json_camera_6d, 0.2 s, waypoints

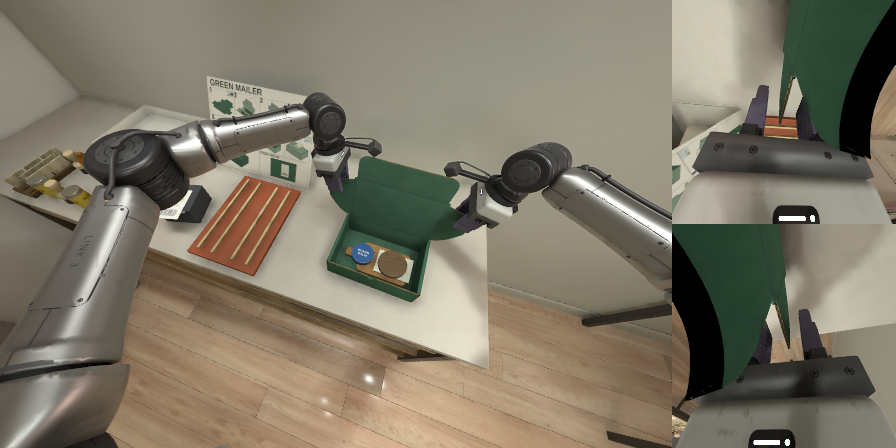R 301 -13 526, -20 48 86, 37 -77 52, 36. L 6 -113 587, 18 60 78, -37 78 -51, 36. Base. Head 18 58. Camera 1469, 0 -53 -85
{"right": {"position": [0.301, -0.013, 0.526], "rotation": [-0.909, -0.417, 0.019, 0.366, -0.774, 0.517], "gripper": 0.036}, "left": {"position": [0.006, -0.113, 0.587], "rotation": [0.911, 0.195, -0.364, -0.370, 0.778, -0.508], "gripper": 0.036}, "base": [0.000, 0.000, 0.000], "head": [0.315, 1.012]}

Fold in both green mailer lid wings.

{"right": {"position": [0.299, -0.009, 0.534], "rotation": [-0.908, -0.418, 0.018, 0.367, -0.775, 0.515], "gripper": 0.036}, "left": {"position": [0.008, -0.107, 0.594], "rotation": [0.911, 0.195, -0.364, -0.370, 0.778, -0.508], "gripper": 0.036}, "base": [0.000, 0.000, 0.000], "head": [0.315, 1.012]}
